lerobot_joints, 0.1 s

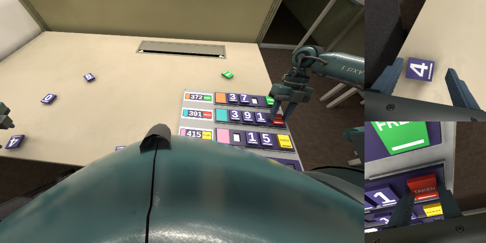R joints 73 77 -87 98 -79 101 -144, 321 -415 35, -46 12 -88, -26 -97 0, 37. L joints 76 86 -88 104 -120 87 111, 378 563 53, 1 46 -89, 100 -1 1, 68. Torso joints 284. Base. Head -8 58. Camera 98 -10 447, 53 -8 -85, -14 -99 0
{"right_j1.pos": 73.1, "right_j2.pos": 77.0, "right_j3.pos": -86.5, "right_j4.pos": 97.7, "right_j5.pos": -79.3, "right_j6.pos": 100.7, "right_j7.pos": -144.2, "right_grip.pos": 34, "left_j1.pos": 75.6, "left_j2.pos": 86.1, "left_j3.pos": -88.0, "left_j4.pos": 103.6, "left_j5.pos": -120.4, "left_j6.pos": 86.9, "left_j7.pos": 110.8, "left_grip.pos": 61, "t1.pos": 283.8, "forward.pos": 0.0, "left.pos": 0.0, "turn_left.pos": 0.0, "pan.pos": -8.3, "tilt.pos": 57.7}

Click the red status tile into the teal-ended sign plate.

{"right_j1.pos": 73.3, "right_j2.pos": 76.9, "right_j3.pos": -86.4, "right_j4.pos": 97.7, "right_j5.pos": -79.4, "right_j6.pos": 101.0, "right_j7.pos": -143.9, "right_grip.pos": 0, "left_j1.pos": 75.6, "left_j2.pos": 86.1, "left_j3.pos": -88.1, "left_j4.pos": 103.5, "left_j5.pos": -120.5, "left_j6.pos": 86.7, "left_j7.pos": 110.9, "left_grip.pos": 61, "t1.pos": 284.4, "forward.pos": 0.0, "left.pos": -0.1, "turn_left.pos": 0.0, "pan.pos": -8.3, "tilt.pos": 57.7}
